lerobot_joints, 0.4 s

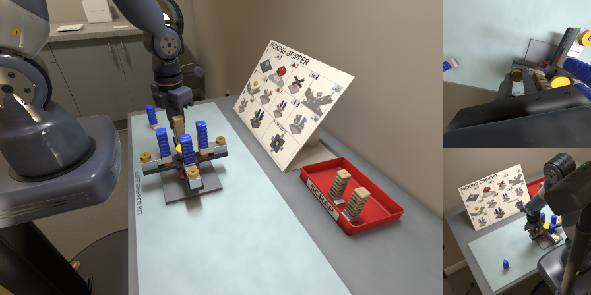R joints -17 30 122 1 27 165, 335 85 126, 1 1 -100, 53 -85 0, 23. Torso joints 538. Base. Camera 293 -478 466, 23 76 -61, 95 -31 -3
{"j1.pos": -17.0, "j2.pos": 30.2, "j3.pos": 122.5, "j4.pos": 0.5, "j5.pos": 26.6, "j6.pos": 164.8, "grip.pos": 21, "t1.pos": 537.6, "forward.pos": 0.0, "left.pos": 0.0, "turn_left.pos": 0.0}

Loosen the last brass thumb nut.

{"j1.pos": -17.2, "j2.pos": 30.3, "j3.pos": 122.5, "j4.pos": -0.1, "j5.pos": 26.6, "j6.pos": 130.6, "grip.pos": 0, "t1.pos": 537.5, "forward.pos": 0.0, "left.pos": 0.0, "turn_left.pos": 0.0}
